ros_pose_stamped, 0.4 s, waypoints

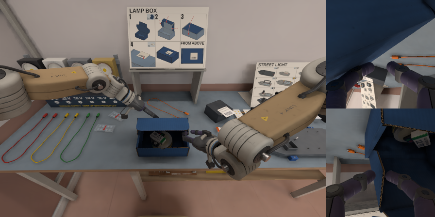R 427 -112 947, 77 29 -56, -29 95 9, 14, tips 0 -16 145, 0 15 146. L 525 42 951, 10 -64 -76, 81 50 -32, 18, tips 0 17 146, 0 -17 147. Base. Head 0 41. Camera 108 1 1369, 75 0 -66, 0 -100 0
right_pose: {position: {x: 0.4271, y: -0.1125, z: 0.9470}, orientation: {x: -0.109, y: 0.878, z: 0.107, w: 0.454}}
right_gripper: {position: 0.0143}
right_thumb: {thumb_x: 0.0000, thumb_y: -0.0158, thumb_z: 0.1454}
right_index: {index_x: 0.0000, index_y: 0.0150, index_z: 0.1461}
left_pose: {position: {x: 0.5253, y: 0.0420, z: 0.9512}, orientation: {x: 0.412, y: 0.843, z: -0.284, w: 0.198}}
left_gripper: {position: 0.0178}
left_thumb: {thumb_x: 0.0000, thumb_y: 0.0172, thumb_z: 0.1457}
left_index: {index_x: 0.0000, index_y: -0.0172, index_z: 0.1468}
base: {forward: 0.0000, left: 0.0000, turn_left: 0.000}
head: {pan: 0.001, tilt: 0.720}

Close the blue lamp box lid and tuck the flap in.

right_pose: {position: {x: 0.4075, y: -0.1416, z: 0.9844}, orientation: {x: -0.196, y: 0.895, z: 0.130, w: 0.380}}
right_gripper: {position: 0.0176}
right_thumb: {thumb_x: 0.0000, thumb_y: -0.0176, thumb_z: 0.1459}
right_index: {index_x: 0.0000, index_y: 0.0167, index_z: 0.1470}
left_pose: {position: {x: 0.5246, y: 0.0405, z: 0.9502}, orientation: {x: 0.413, y: 0.843, z: -0.283, w: 0.198}}
left_gripper: {position: 0.0190}
left_index: {index_x: 0.0000, index_y: -0.0189, index_z: 0.1473}
